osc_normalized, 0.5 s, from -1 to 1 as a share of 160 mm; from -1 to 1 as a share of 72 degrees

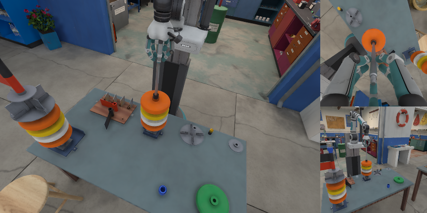R 452 76 578, -1 0 -100, 8 -100 0, 27, tips 0 -21 147, 20 -7 147, 13 17 147, -13 17 147, -20 -7 146. Base. Camera 1009 274 913, -65 -19 -74, -37 93 8

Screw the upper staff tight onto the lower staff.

[0.000, 0.000, -0.006, 0.000, 0.000, 0.000, 0.83, 0.000, 0.045, 0.001, -0.036, 0.013, -0.001, -0.027, -0.028, 0.001, 0.028, -0.036, 0.001, 0.029, 0.011, 0.001, 0.000, 0.000, 0.000]
